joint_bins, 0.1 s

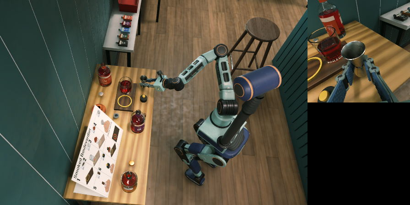R joints 46 66 90 133 47 -66 91, 580 172 913, 83 18 -53, 25 -97 5, 26. Torso joints 225. Base. Camera -99 1011 2330, 31 -45 -84, -75 -65 7

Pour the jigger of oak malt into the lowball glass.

128 131 126 129 124 127 132 0 128 128 128 128
